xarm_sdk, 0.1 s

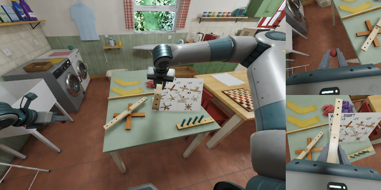R 604 -201 332, 45 -20 -87, -40 -92 0, 36. L 545 387 221, 55 -8 -83, -14 -99 0, 27. Base. Head -10 40. Camera 139 -13 681, 75 -13 -65, -17 -98 0
right.set_servo_cartesian([604.3, -201.1, 332.3, 179.7, -29.2, -23.5])
right.set_gripper_position(236)
left.set_servo_cartesian([544.6, 387.3, 220.9, -180.0, -33.9, -7.9])
left.set_gripper_position(180)
base.move(0.0, 0.0, 0.0)
head.move(-10.0, 40.1)

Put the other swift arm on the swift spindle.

right.set_servo_cartesian([614.0, -153.6, 324.2, 180.3, -29.3, -10.8])
right.set_gripper_position(2)
left.set_servo_cartesian([544.5, 387.2, 221.0, -179.9, -33.9, -8.0])
left.set_gripper_position(114)
head.move(-10.0, 40.0)
